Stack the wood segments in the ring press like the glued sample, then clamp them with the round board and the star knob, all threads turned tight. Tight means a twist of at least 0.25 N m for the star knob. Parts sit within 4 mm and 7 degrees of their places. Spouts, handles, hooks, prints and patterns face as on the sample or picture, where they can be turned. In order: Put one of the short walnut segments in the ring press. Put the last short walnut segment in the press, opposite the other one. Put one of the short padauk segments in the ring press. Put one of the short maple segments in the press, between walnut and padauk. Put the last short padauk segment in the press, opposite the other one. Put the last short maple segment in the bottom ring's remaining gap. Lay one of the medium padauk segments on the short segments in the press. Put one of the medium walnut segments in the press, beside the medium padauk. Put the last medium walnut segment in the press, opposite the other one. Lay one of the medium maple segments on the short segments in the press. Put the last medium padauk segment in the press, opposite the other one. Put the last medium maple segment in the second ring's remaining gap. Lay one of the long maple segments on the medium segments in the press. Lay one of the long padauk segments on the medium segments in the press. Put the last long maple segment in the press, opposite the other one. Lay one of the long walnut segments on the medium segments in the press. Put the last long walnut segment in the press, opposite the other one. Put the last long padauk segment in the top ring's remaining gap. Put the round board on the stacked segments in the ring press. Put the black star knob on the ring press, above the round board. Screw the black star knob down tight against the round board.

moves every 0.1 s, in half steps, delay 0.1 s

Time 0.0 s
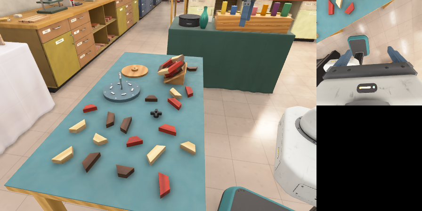C536 R592543459501600500550500586110e625460375

hold
R500504500
R500516500e500516500
R500532500e500534500
R500548500e500546500
R500556500e498546502
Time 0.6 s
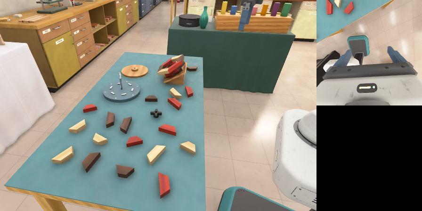C536 R592548459501600500550500586110e625464376

R500552500e500544502
R500544500e500542500
R500538500e500542498
R500540500e500542500
R500540500e500542500
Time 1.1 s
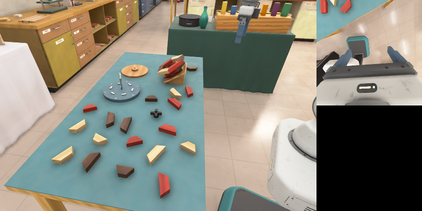C536 R592560459501600500550500586110e625475376

R500538500e500542498
R500528500e502542496
hold
R500502500
hold
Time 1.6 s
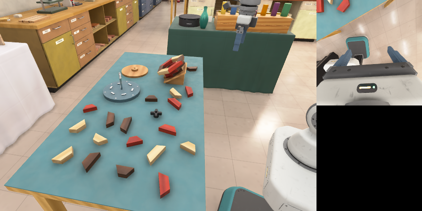C536 R592567459501600500550500586110e625485375

hold
hold
B500500499
B502500492
B505500478
B509500458
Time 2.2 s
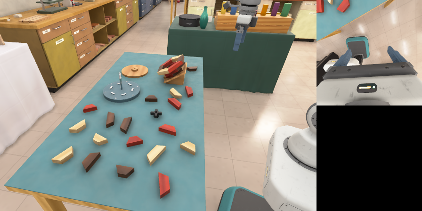C536 R592567460501600500551500586110e625485376

R502502502 B512499438
B514499421
B516498408
R502500500 B517497401
B518496398
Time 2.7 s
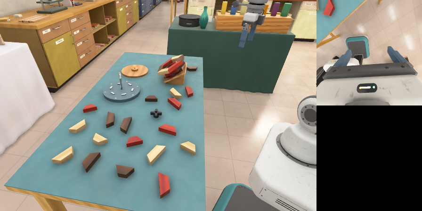C536 R606567471501600500565500576110e624485382

B516497404
B514496415
B511494430
R500502504 B508494447
R498500498 B503493467
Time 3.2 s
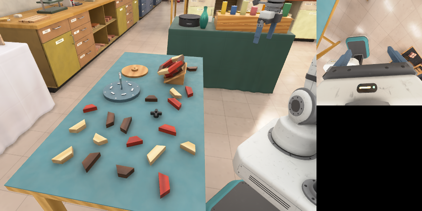C536 R630567480500600499581500558110e625485390

B505492484
R498500500 B514491492
R498500502 B528491498
B538493510
B541495517
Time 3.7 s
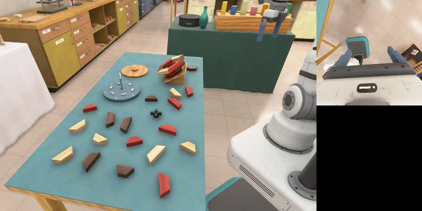C536 R634567487500600499585500552110e625485396

B539496518
B534496518
B524496518
hold
R502498496 B504497524
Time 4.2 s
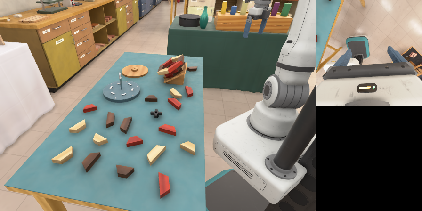C536 R625567502501600499585500553110e615485411

B502498528
B504498538
B505498551
R500500498 B507498565
R496500500 B508499580
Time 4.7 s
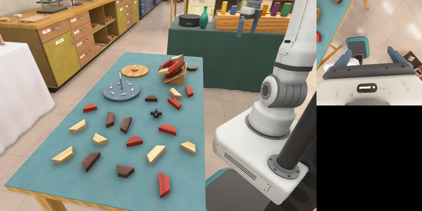C536 R614567503500600499580500559110e612485413

R496500500 B510499593
B511500604
B513501614
R496500500500498500500 B513501621
B513502624
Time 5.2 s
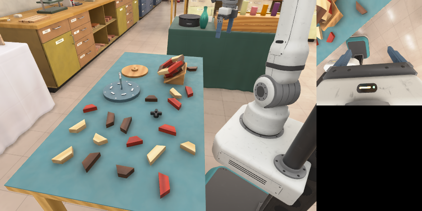C536 R584567502501600499565500576110e603485414

B513504623
B512503622
B512506615
R498500498 B513508600
B508505588
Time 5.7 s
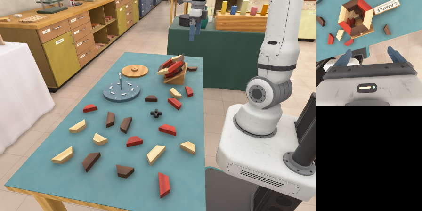C536 R544567489501600500538500593110e590485412

R512500505 B507507575
R500500500 B506510557
B504509545
R506500505500502500500 B502510531
R502500500
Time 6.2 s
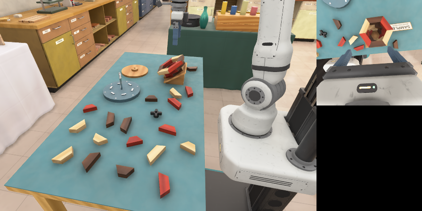C536 R524567478501600500520500598110e582485409

hold
R504498504
hold
hold
hold
R497502486 B500500500
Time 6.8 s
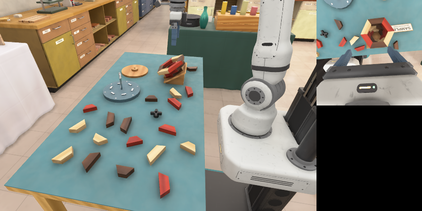C536 R523567477501600500520500598110e582485409

R490504471500500498500
R479512443500500494500
R474520422497500492500
R468526406497500492500
R466530398497500492500
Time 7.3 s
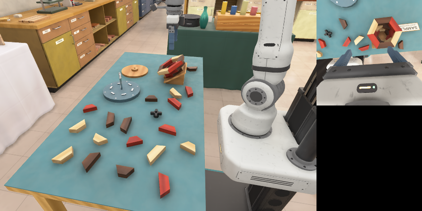C536 R520569467504600500520500598110e582484406

R465532396497500490500
R466532398497500490500
R466532398497500492500
R464534399497502492500
R465534396497502492500
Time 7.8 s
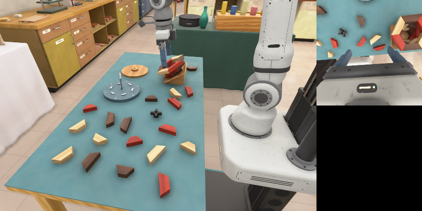C536 R511578441513599498520499598110e580484402

R464534399497500492500
R464534399497500492500
R463534397495500490500
R463534397495500490500
R464534399497500492460
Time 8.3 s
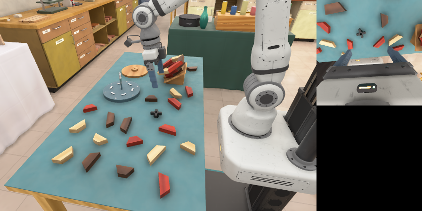C536 R502586414521598497520498598110e571486399

R466534398497502492460
R466534398495502492460
R464534399495500492460
R463536397497500492460
R461536397497500490465
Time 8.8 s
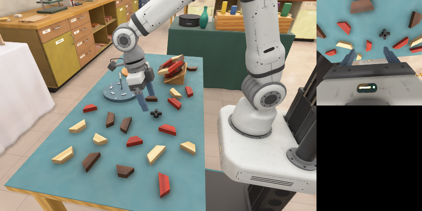C536 R494595388528596496520499598081e557490393

R464536399497500490500
R464536399495502492500
R464536399495502492500
R464534399495500492500
R466536402497500492500
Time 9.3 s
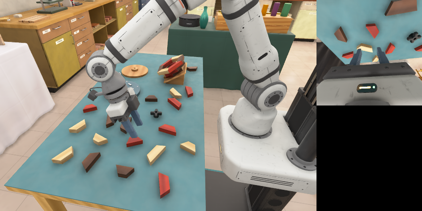C536 R485604362536593494521498598046e540499382

R471532412497500492500
R474528426498500494500
R480520449498502496500
R490514471
R497506486
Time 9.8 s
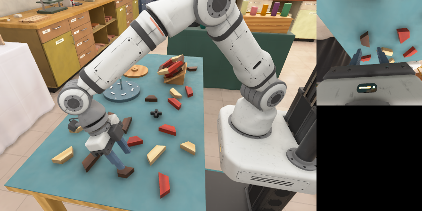C536 R477612341542591493520498598046e529511371

hold
hold
hold
hold
R496512500500498500500
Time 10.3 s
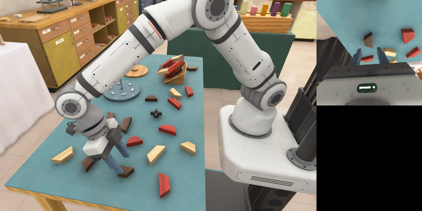C536 R477613339542591492521499598046e528512370

R492524501
R494534498
R498536500
R502528500
R500518500
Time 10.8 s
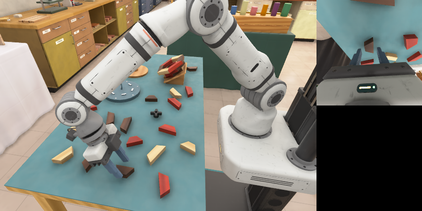C536 R476619339542590493520499598046e525515369

R500508500
hold
hold
R500500500500500500460
R500500500500500500460
R500500500500500500460
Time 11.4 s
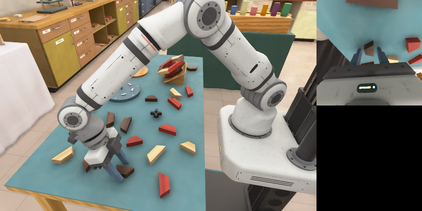C536 R476622339542590493520499598046e524516369

R502498500500500500460
R502498500500500500464
R500500500
hold
hold
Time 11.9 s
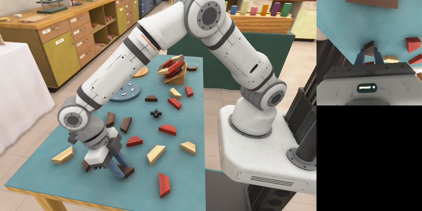C536 R476622339542590493520499598027e524516369

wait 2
R500486500
R498472502
R489458517500498500500
R477454534500496500500
R458450556500492500500
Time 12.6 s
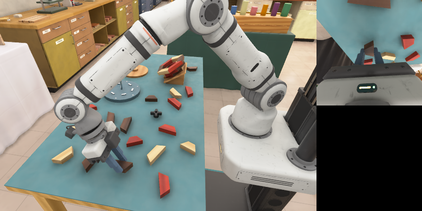C536 R474616341542590493519499598027e525514370

R446450575500490500500
R441454585500488500500
R439456589500488500500
R441460591500488500500
R444462595502488500500
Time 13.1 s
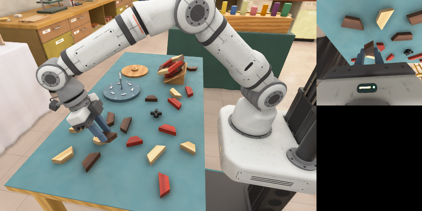C536 R460604361542590496510499599027e521516379

R448464597502488500500
R452464598500488500500
R458466602500486500500
R464468605500486500500
R473470607502486500500
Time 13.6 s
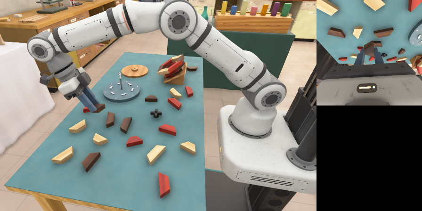C536 R447594387543590501499500600027e514523389

R479472610502486500500
R485474612500486500500
R493476613500486500500
R501482614502486500500
R509484614502488500500
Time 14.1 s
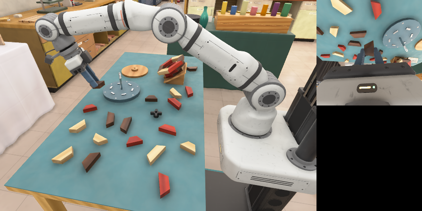C536 R443588416543590506486500599027e510529401

R515488615500488500500
R521492615500486500500
R525498612502486500500
R527506610502486500500
R529522608500488500500
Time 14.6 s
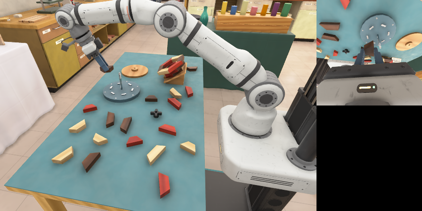C536 R447586445542590511475500597027e512529414

R530536602500488500500
R525554580502492500500
R517570555502494500500
R508580527
R503578510500498500500
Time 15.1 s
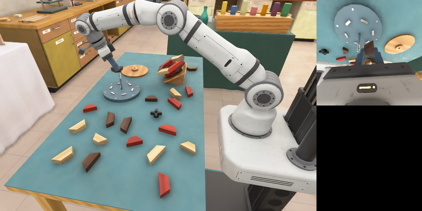C536 R453599466541590515467500595027e515530424

R500558500
R500536498
R500516498
hold
hold
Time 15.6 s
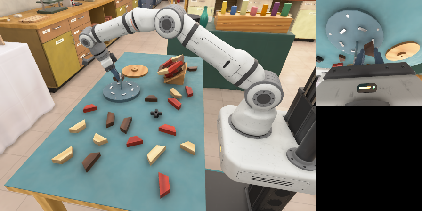C536 R453610466541590515467500594027e513533425

hold
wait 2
R502510500
R504520498
R504524496
R503520494
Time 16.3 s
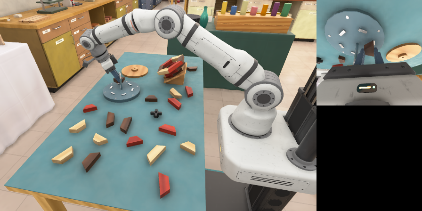C536 R454613466541590515467500594027e513533425

R502516496
R500516500
R500514502
R500512502
hold
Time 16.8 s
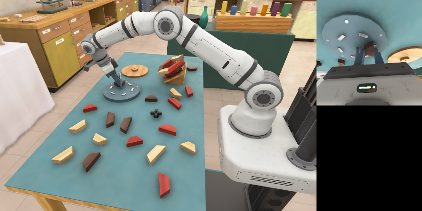C536 R454617466541590515467500594027e512535425

hold
hold
R500500500500500500510
R500500500500500500507
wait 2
R500490500
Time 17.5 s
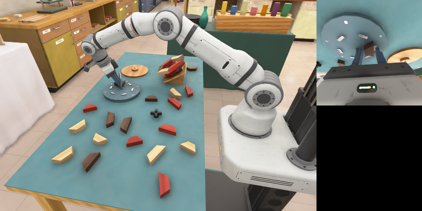C536 R454618466541590515467500594036e512535425

R500476500
R500450500
R502422500
R506404500
R512404499
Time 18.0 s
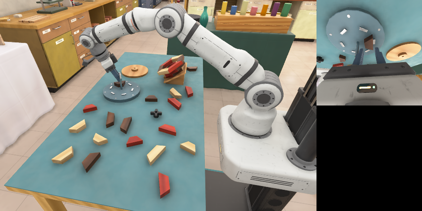C536 R454608466541590515467500594034e514532425

R532424497498506500500
R560450497500512500500
R586480493500518500500
R601506484500522500500
R602528468500524500512
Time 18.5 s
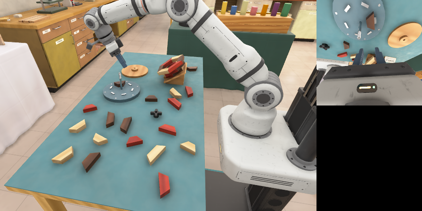C536 R465592465541590512474500597034e524517423

R594542452500524500500
R581552435500522498500
R568558424500522498500
R554556421498520500500
R542550426498518500500
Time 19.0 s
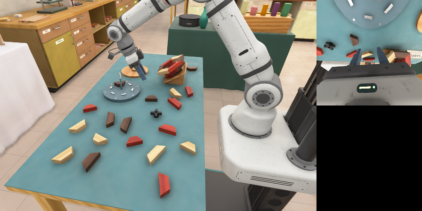C536 R488603452543590503494499600046e537504418

R527540442500512500500
R515528463500508500500
R509514481
R503506494
hold
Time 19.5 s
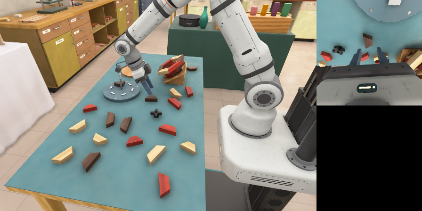C536 R495612439543590499504499600046e539502414

hold
hold
R500512500
R500526500
R500536500
